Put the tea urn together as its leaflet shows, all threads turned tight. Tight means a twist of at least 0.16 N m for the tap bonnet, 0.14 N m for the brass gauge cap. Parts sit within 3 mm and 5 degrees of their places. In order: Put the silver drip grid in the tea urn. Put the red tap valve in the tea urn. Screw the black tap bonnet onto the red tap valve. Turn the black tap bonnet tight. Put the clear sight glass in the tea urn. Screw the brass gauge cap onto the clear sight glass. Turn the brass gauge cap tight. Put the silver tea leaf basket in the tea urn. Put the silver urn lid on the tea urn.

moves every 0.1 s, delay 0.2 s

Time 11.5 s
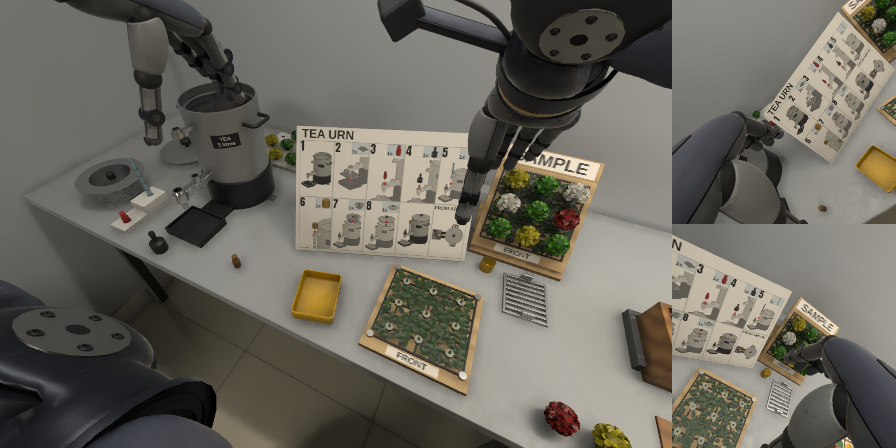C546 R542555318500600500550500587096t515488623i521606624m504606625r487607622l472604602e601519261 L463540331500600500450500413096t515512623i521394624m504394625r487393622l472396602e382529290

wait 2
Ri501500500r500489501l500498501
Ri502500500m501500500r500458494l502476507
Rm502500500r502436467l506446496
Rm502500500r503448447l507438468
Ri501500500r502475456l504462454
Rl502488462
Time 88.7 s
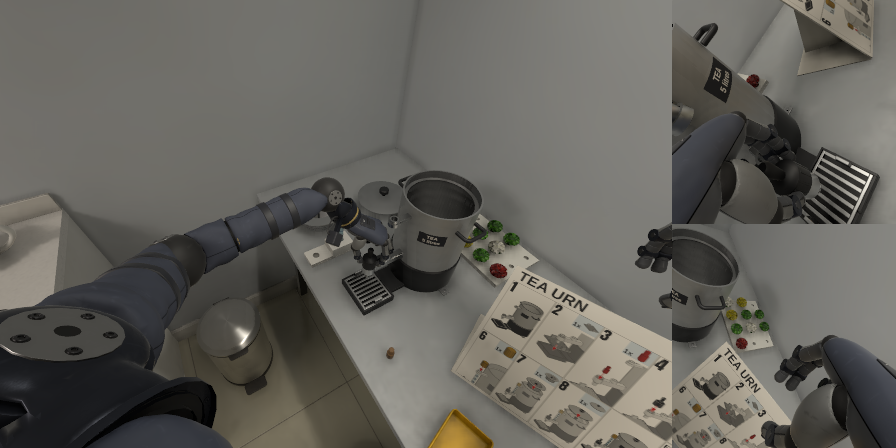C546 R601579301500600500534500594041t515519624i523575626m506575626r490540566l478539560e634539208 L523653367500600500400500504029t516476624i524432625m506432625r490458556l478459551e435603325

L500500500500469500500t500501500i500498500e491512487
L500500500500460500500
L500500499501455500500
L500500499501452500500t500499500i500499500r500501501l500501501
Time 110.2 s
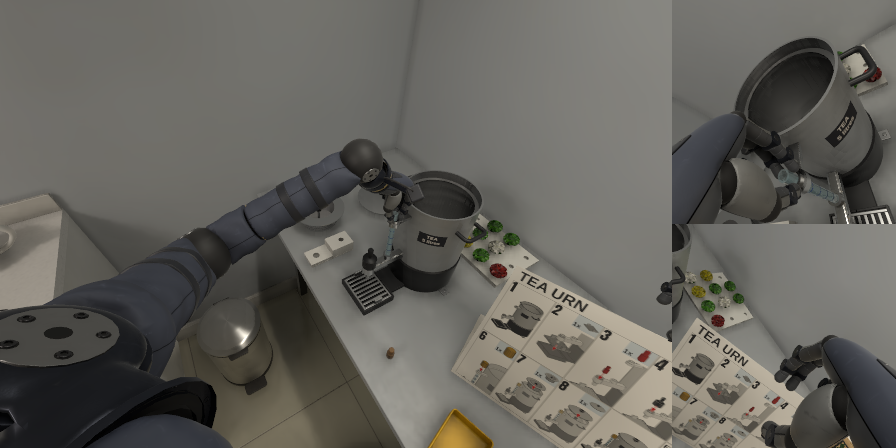C546 R609591293497600499562502578041t515519624i523575626m506575626r490540566l478539560e634543203 L535621373504600502429504430010t514467624i524442626m506441625r490458557l478459552e446602329

R523534473500529502500 L500479500r500500504l500501503
R523534473500529502500 L500482500t501504500i500495500r500502506l501502503
R523534474500529502500 L500488500r500502504l501502503
R523534474500529502500 L500494500r500502503l501501503
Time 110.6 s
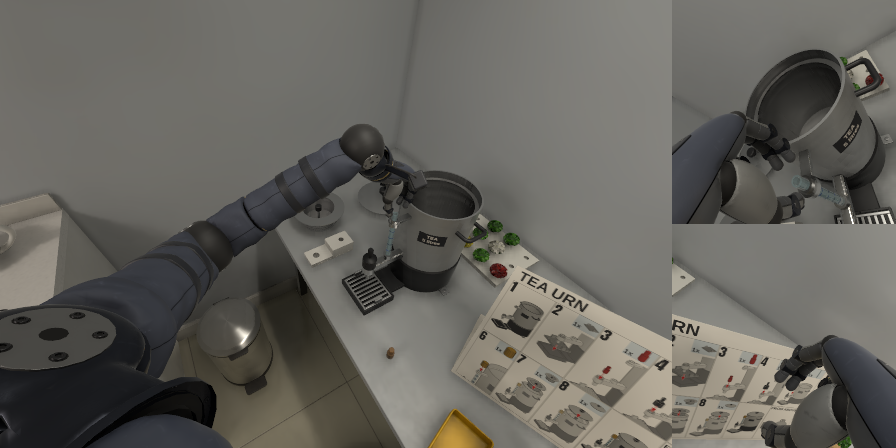C546 R619606281494600502590505543041t515519624i523575626m506575626r490540566l478539560e635548197 L535614374504600502429504430032t514477624i524429626m506430625r490458561l478460555e447599330

R523534474500529502500 Lr500500502l500500502
R522534473501529502500 Lr500500502
R523534473502529501500 Ll500500501
R523534473502529501500 Ll500500501
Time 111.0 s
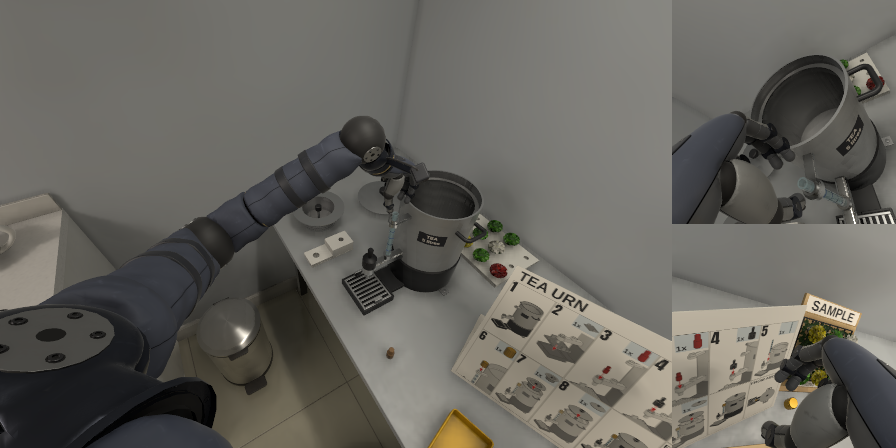C546 R629621269491599506600509499041t515519624i523575626m506575626r490540566l478539560e634554192 L535612373504600502429504430033t515477625i524429626m506429625r490460565l479461558e447598331

R522534473502529502500e499505496
R522534474502529501500
R522534474502529501500
R522534473502529501500
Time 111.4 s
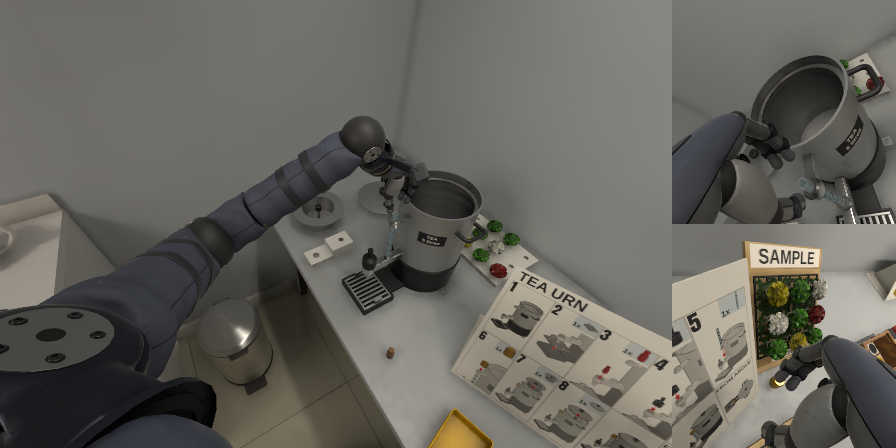C546 R639637257493599513589512456041t515519624i523575626m506575626r490540566l478539560e634557189 L535612374504600502429504430033t515477625i524429626m506429625r490460566l479461559e447598331

R522534473502529501500
R522534473502529500500
R521536474502528500500
R519540478502525500500
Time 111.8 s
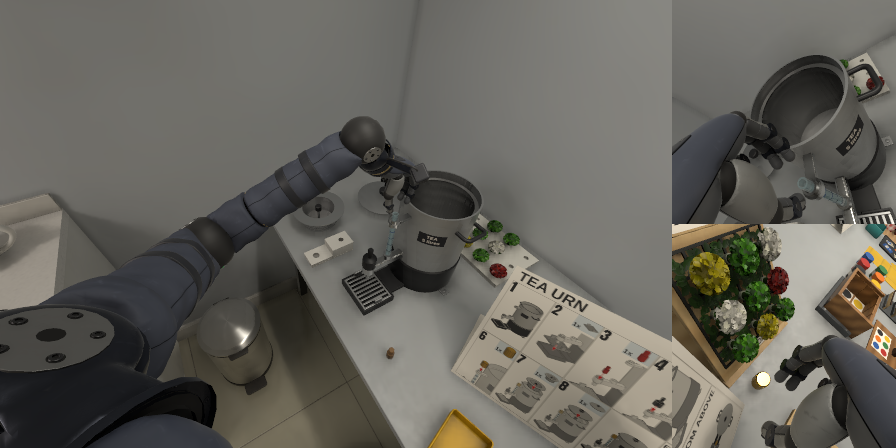C546 R650653245499598518561515422041t515519624i523575626m506575626r490540566l478539560e633561188 L535612374504600502429504430033t515477625i524429626m506429625r490460566l478461559e447598331

R516543482502521499500
R510537487501514499500
R505526493500507500500
R501513498e501503510
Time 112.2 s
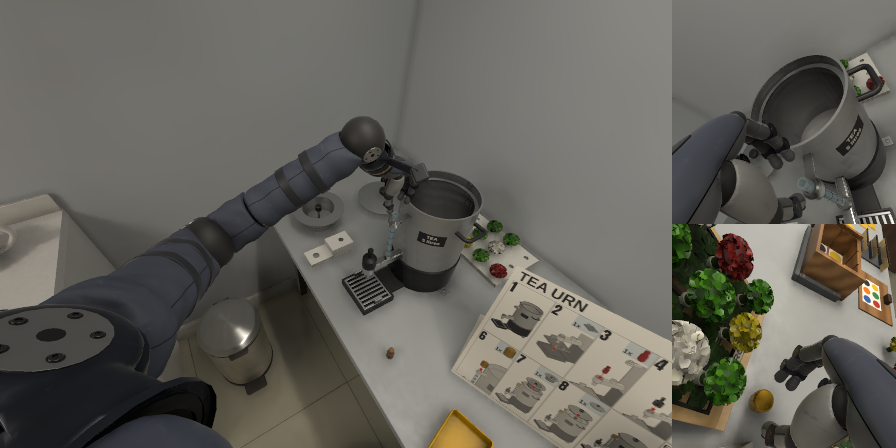C546 R658671236506598520529517406041t515519624i523575626m506575626r490540566l478539560e633567192 L535612374504600502429504430033t515477625i524429626m506429625r490460566l478461559e447598331

Re501498505
hold
hold
R500506500
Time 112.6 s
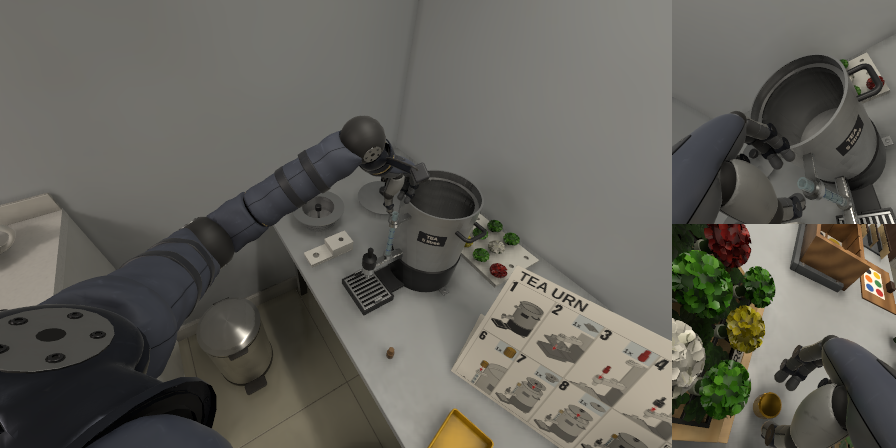C546 R659676235507598520526517405041t515519624i523575626m506575626r490540566l478539560e634569196 L535612373504600502429504430033t515477625i524429626m506429625r490460566l478461559e447598331

R500514500
R500520500
R499522500
R500517500
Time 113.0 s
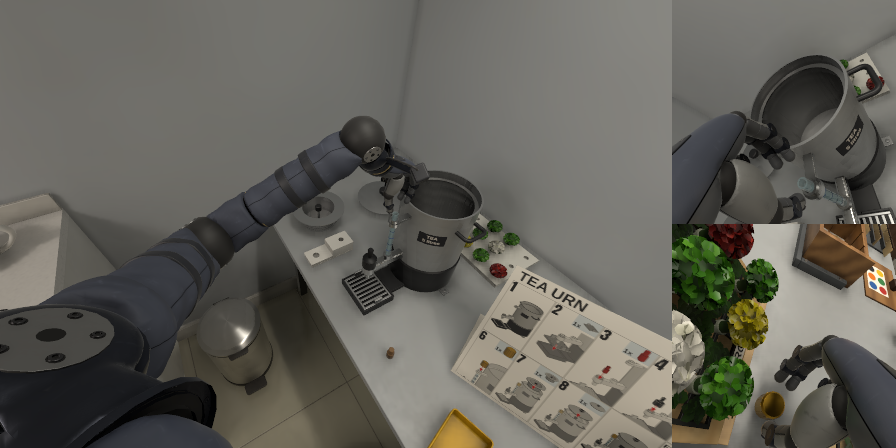C546 R658680235507598519526517405041t515519624i523575626m506574626r490540566l478539560e633571198 L535612374504600502429504430033t515477625i524429626m506429625r490460566l478461559e447598331

R500509500
R500503500
hold
hold
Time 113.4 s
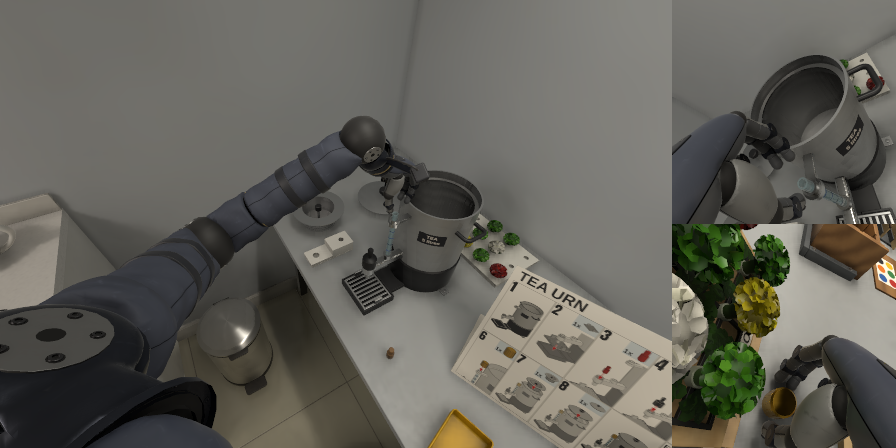C546 R658686235507598519526517405041t515519624i523575626m506575626r490540566l478539560e633575201 L535612373504600502429504430033t515477625i524429626m506429625r490460566l478461559e447598331

Rt500506500i500495500m500494500
R500500500
Rt500506500i500495500m500494500
Rt500504500i500495500m500494500
Rt500504500i500495500m500494500
